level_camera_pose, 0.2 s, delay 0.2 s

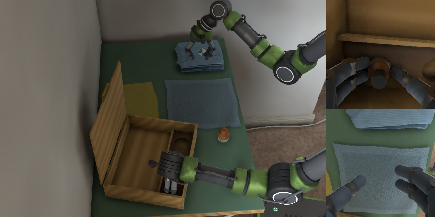R 136 1179 1342, 0 100 0, 99 0 16, 41, tips 0 -30 146, 12 29 147, -12 29 147. L 15 1298 794, -3 100 1, 20 0 98, 31, tips 0 25 145, 12 -24 146, -12 -24 146. Base. Camera 1349, -1 75 66, 100 1 0
R534795585500600500599500516041t500500500i500500500m500500500 L504825448497600501520500598031t500500500i500500500m500500500 B500500500

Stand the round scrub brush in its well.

L505812450497600501520500598042t500505500i500495500m500495500
